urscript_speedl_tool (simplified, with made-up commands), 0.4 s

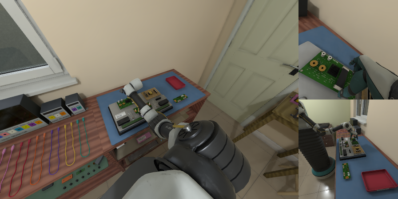R -151 610 618, 0 100 0, -50 0 87, 61, tips 15 -5 124, 15 99 125, 6 44 74, -10 40 65, -22 39 59. Base. Head -46 46. Camera 713, 0 72 69, 100 0 0

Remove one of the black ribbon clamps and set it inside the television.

speedl(in_tool([0.000, -0.002, -0.010, 0.00, 0.00, -0.02]), a=5)
rq_move(118)
set_thumb([0.000, 0.023, 0.000])
set_index([0.000, -0.022, 0.000])
set_middle([0.000, 0.000, 0.000])
set_ring([0.000, 0.000, 0.000])
set_little([0.000, 0.000, 0.000])
set_base([0.000, 0.000, 0.000])
set_head([0.00, 0.00])
